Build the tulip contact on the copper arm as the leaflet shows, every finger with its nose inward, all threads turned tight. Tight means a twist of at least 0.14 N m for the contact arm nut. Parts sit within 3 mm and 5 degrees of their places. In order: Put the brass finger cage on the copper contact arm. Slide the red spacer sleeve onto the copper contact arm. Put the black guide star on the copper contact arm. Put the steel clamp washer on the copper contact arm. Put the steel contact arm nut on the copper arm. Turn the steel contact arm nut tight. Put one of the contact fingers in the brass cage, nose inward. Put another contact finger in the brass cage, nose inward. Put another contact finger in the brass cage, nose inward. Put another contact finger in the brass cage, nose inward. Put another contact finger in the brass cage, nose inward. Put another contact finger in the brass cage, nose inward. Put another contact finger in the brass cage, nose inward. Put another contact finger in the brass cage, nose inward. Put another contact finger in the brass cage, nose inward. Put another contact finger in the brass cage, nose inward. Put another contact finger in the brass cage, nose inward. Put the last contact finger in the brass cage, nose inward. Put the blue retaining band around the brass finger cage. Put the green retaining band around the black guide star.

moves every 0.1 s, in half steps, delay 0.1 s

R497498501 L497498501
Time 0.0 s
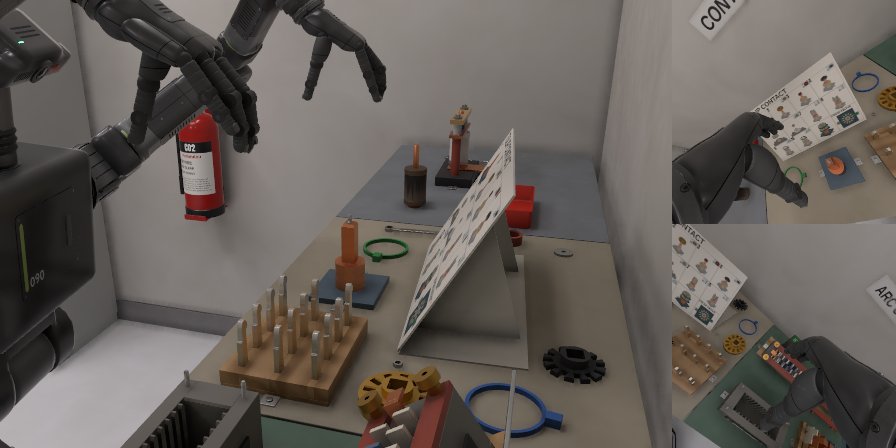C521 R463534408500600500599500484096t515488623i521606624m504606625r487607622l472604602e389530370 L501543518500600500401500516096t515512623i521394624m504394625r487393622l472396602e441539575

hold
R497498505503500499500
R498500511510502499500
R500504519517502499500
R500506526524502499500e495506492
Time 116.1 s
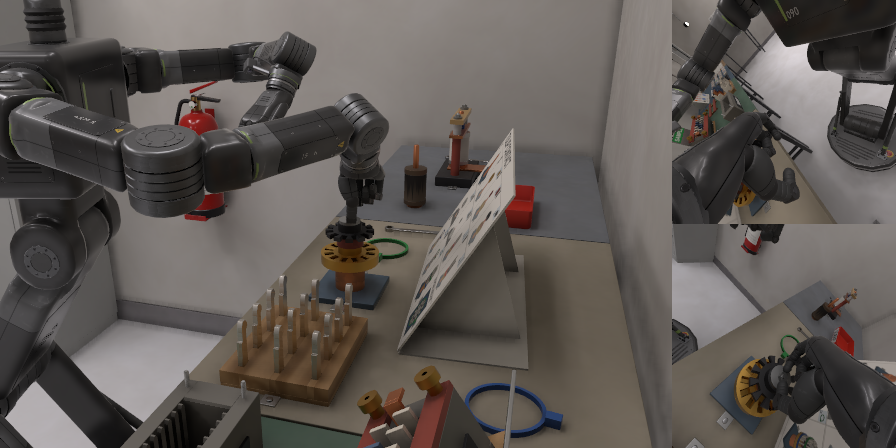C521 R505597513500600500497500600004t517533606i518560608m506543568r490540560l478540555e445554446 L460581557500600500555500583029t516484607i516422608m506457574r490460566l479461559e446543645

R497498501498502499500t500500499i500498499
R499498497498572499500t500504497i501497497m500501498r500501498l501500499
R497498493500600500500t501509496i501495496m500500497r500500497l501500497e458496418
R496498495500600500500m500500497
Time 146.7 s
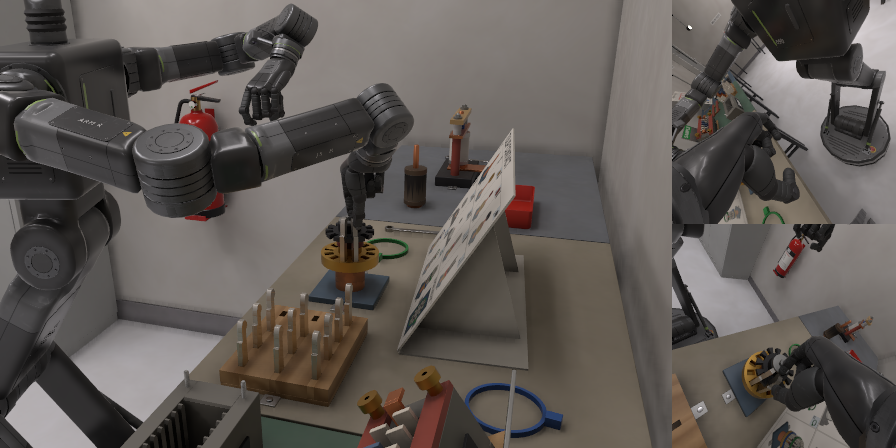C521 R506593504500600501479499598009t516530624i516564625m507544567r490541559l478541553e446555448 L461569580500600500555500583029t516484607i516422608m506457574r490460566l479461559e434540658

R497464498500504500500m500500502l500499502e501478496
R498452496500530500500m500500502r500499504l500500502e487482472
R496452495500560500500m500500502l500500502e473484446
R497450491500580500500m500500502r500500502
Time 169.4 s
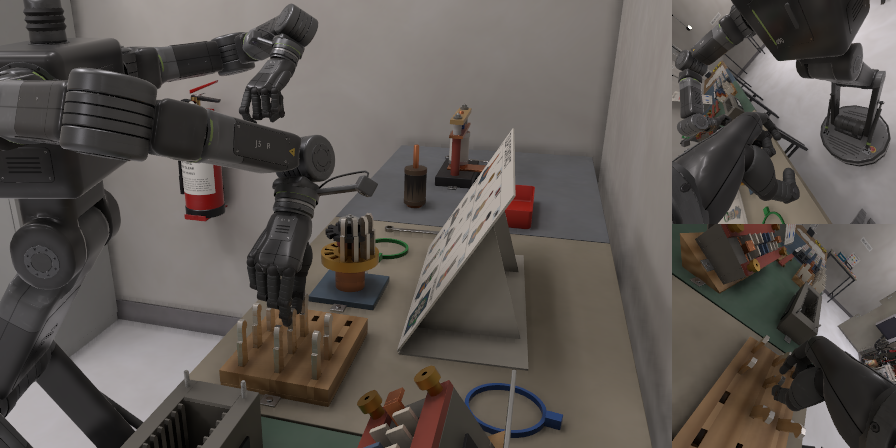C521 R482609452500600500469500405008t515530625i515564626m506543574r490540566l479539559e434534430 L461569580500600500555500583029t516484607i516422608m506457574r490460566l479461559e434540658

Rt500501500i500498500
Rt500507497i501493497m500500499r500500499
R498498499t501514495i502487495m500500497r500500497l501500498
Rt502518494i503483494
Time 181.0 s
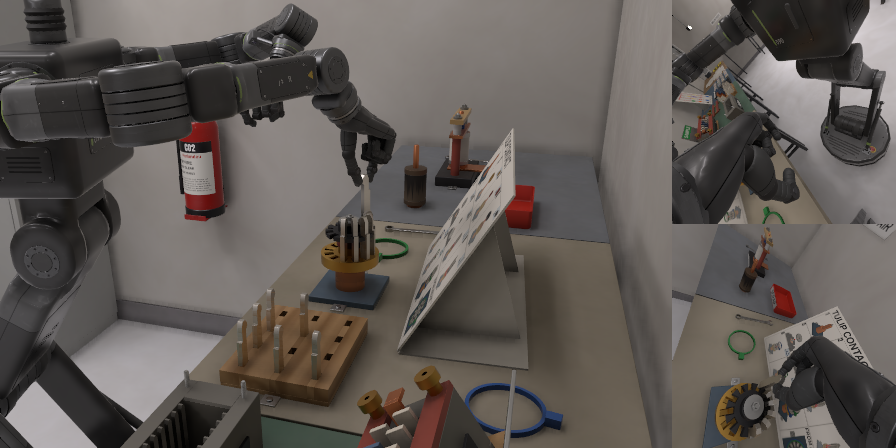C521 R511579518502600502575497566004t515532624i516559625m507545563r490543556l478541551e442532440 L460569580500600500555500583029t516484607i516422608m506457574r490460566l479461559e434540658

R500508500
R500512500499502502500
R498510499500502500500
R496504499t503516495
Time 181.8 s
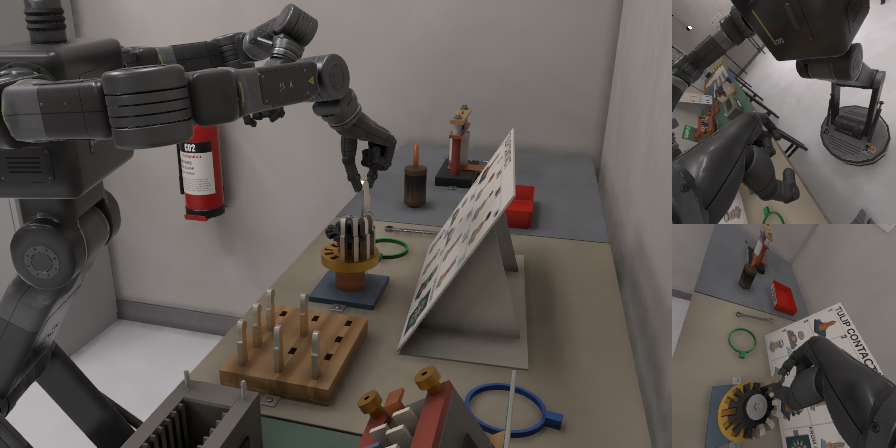C521 R511582519501600501576498565004t516532624i516559625m507545563r490543556l478541551e442533441 L460569580500600500555500583029t516484607i516422608m506457574r490460566l479461559e434540658

hold
R498508499
R497526498e502506501
R494538498
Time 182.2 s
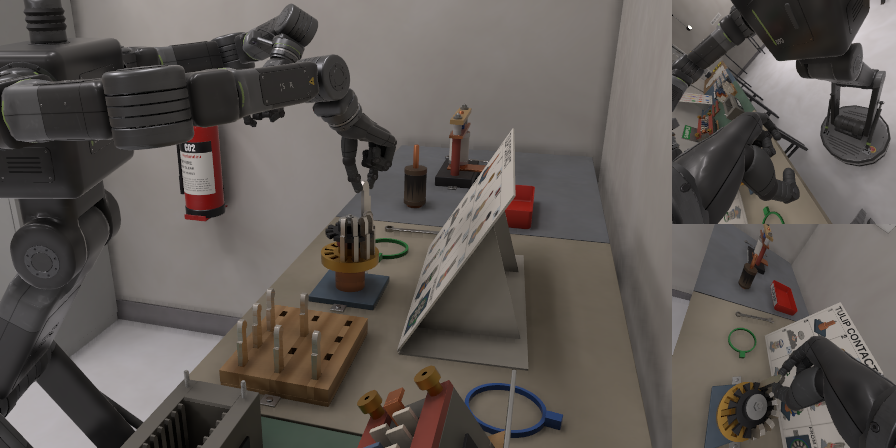C521 R511582519501600501576498565004t516532624i516559625m507545563r490543556l478541551e442533441 L461569580500600500555500583029t516484607i516422608m506457574r490460566l479461559e434540658

R494536498
R495532497
R497522498500500500500
R497516498t501508498i501492498
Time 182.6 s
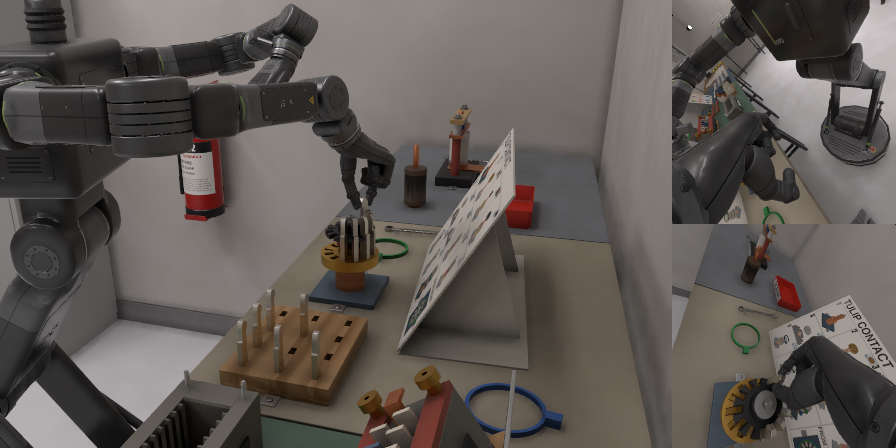C521 R510590518501600501576498565004t516532624i516559625m507545563r490543556l478541551e442536440 L461569580500600500555500583029t516484607i516422608m506457574r490460566l479461559e434540658

Rt499500500i500499500
Rt500499500i500501500
Rt500499500i500501500
Rt501499500
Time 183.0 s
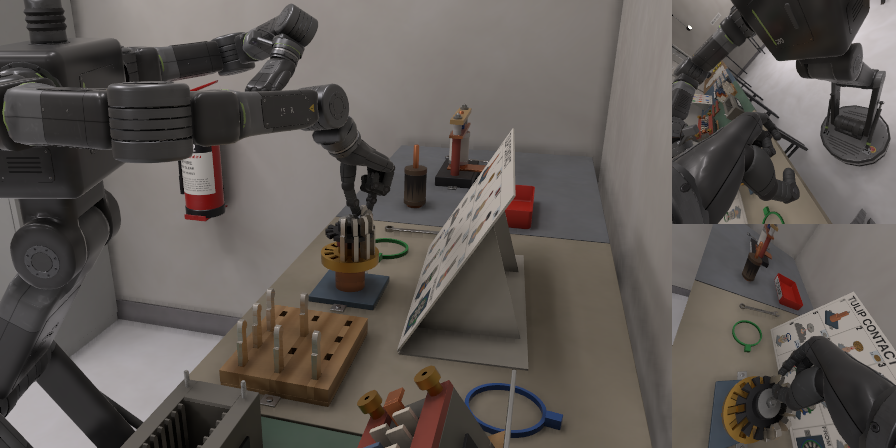C521 R510593518501600501576498565007t515531624i516560626m507545563r490543556l478541551e443537440 L461569580500600500555500583029t516484607i516422608m506457574r490460566l479461559e434540658

Ri500501500
hold
Rt499500500i500502500m500500502r500499502l500499501
Ri499502500m500500504r500496503l501498503
Rt499500500m500499504r500499505l501498505
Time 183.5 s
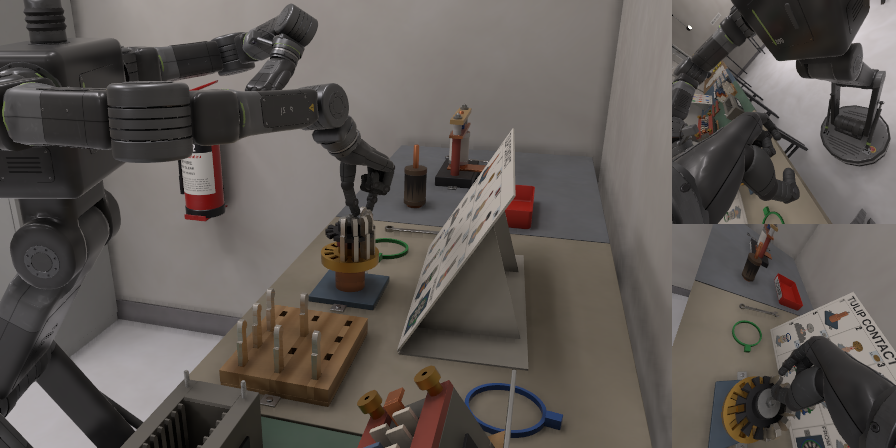C521 R510593518501600501576498565008t516530624i516562626m507545563r490543556l478541551e443537440 L461569580500600500555500583029t516484607i516422608m506457574r490460566l479461559e434540658

R497490501t499498500i499503500m499499507r500499504
R497474501t500498500r500501505
R495458492500514500500t500498500m500501504l500500502
R493450478500538500500m500500502r500500502
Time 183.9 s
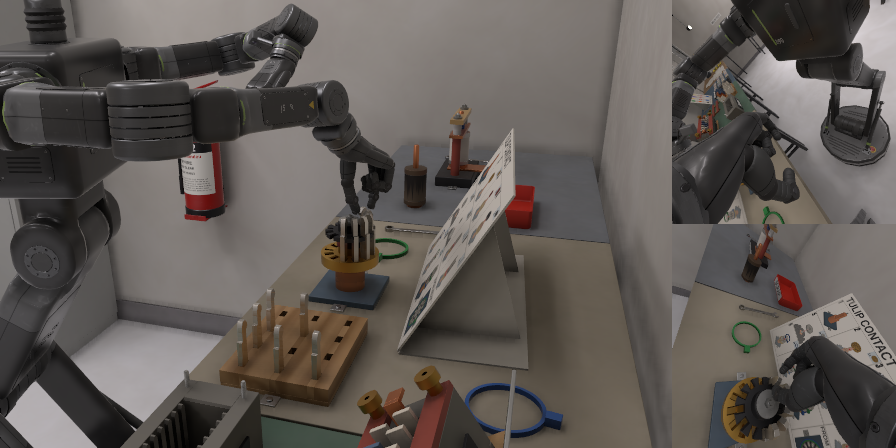C521 R510590518501600501576498565011t515529624i515566626m506543571r490541562l479539556e443536440 L461569580500600500555500583029t516484607i516422608m506457574r490460566l479461559e434540658

R487458454499562502500m500500502r500500502l500500502e482454484
R483480424499578502500
R478498402500586500500r500500502l501500502
R475510388500590500500m500500501r500499501
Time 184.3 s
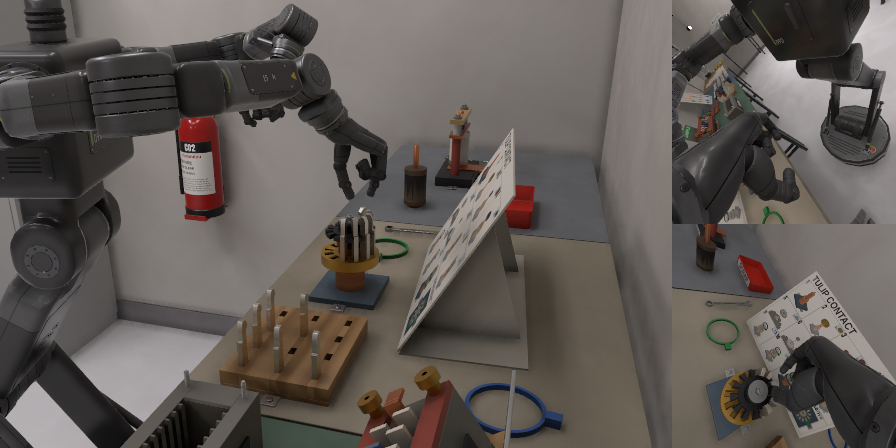C521 R508583509501600500595499530012t515528624i515566626m506544573r490541565l478539558e439528436 L460569580500600500555500583029t516484607i516422608m506457574r490460566l479461559e434540658

R474516383499590502500
R472518382499590502500e475500472
R473520384499588502500e482498481
R473518384499590502500
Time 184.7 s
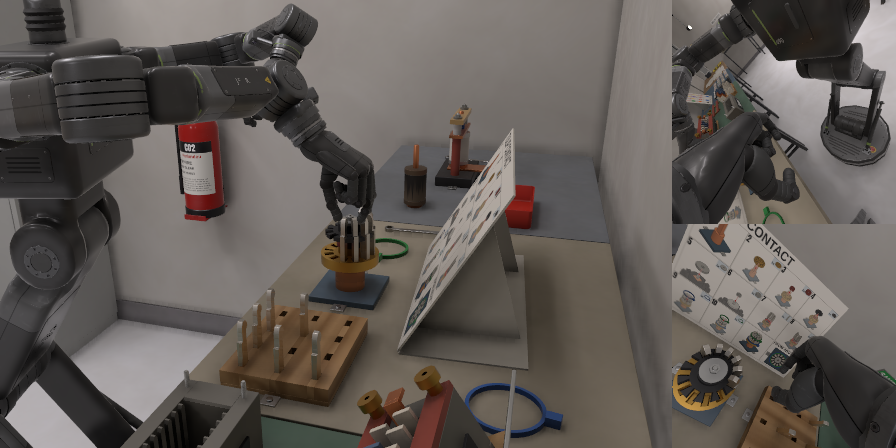C521 R503586485501600500594499466012t515528624i515566626m506543574r490540566l479539560e432528429 L461569580500600500555500583029t516484607i516422608m506457574r490460566l479461559e434540658

R473518384499590502500
R472520382499590502500
R473520384501590503500e490512489
R472522386501590503500e490514489
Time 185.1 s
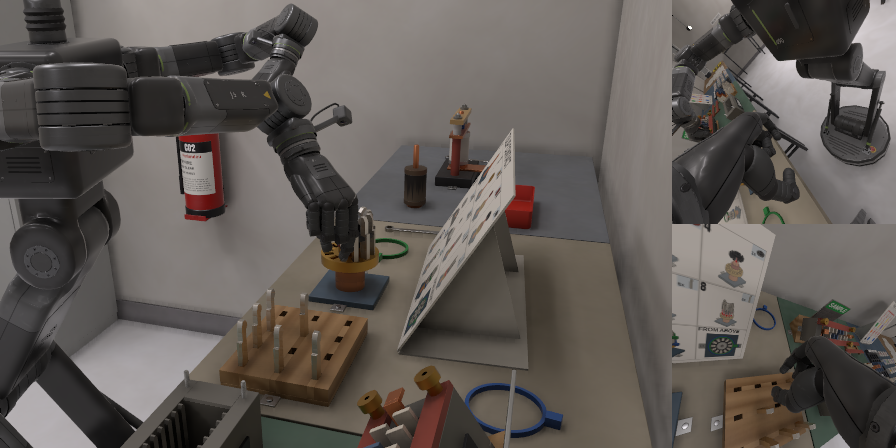C521 R497590461501600500554499416012t515528624i515566626m506543574r490540566l479539560e429531425 L461569580500600500555500583029t516484607i516422608m506457574r490460566l479461559e434540658

R476528398499588502500e499516497
R479540419499584502500
R485542447500568500500
R491538473500548500500
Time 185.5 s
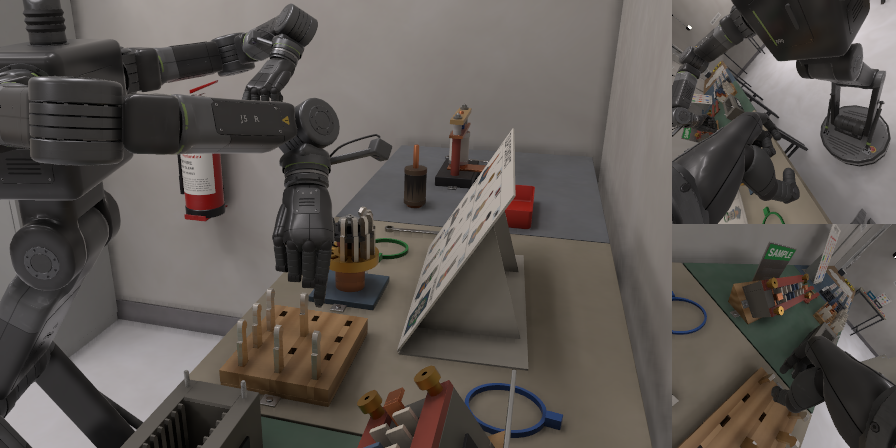C521 R492596440500600500493500400012t515528624i515566626m506543574r490540566l479539560e428534424 L460569580500600500555500583029t516484607i516422608m506457574r490460566l479461559e434540658

R495526490500530500500
hold
R497500501
hold
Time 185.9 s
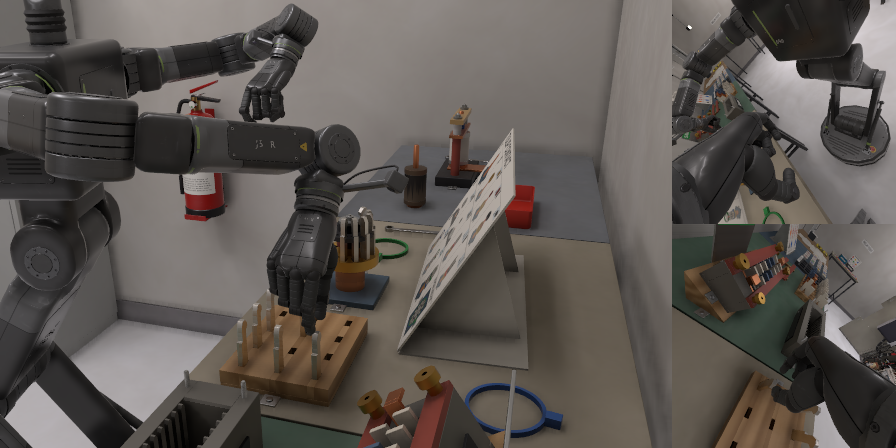C521 R491602436500600500468500405012t515528624i515566626m506543574r490540566l479539560e430538425 L461569580500600500555500583029t516484607i516422608m506457574r490460566l479461559e434540658

hold
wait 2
R499500502
hold
R499498502
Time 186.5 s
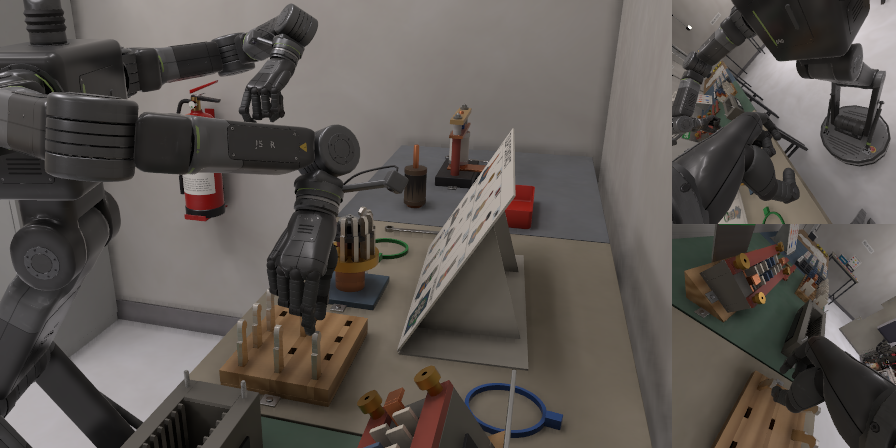C521 R491603436500600500469500405012t515528624i515566626m506543574r490540566l479539560e430538425 L461569580500600500555500583029t516484607i516422608m506457574r490460566l479461559e434540658

hold
hold
R497512501
R499526502
R499530502
